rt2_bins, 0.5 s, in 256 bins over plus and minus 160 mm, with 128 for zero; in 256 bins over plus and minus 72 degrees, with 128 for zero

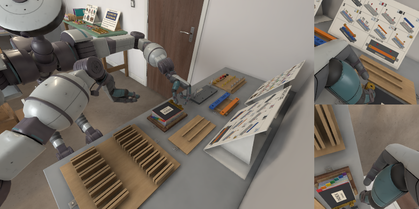R 496 216 143, 59 74 -33, -56 7 -83, 4, tips 21 41 153, 24 76 154, 9 54 93. L 643 431 81, 41 -67 -62, -85 -52 0, 12, tips 22 -35 152, 23 -81 154, 9 -54 91. Base. Camera 948 -196 584, -47 63 -62, 77 64 6

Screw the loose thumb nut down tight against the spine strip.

0 128 128 128 128 128 128 247 128 128 128 128 128 128 128 128 128 132 120 120 128 128 128 218 127 131 129 127 125 129 128 128 129 128 128 128
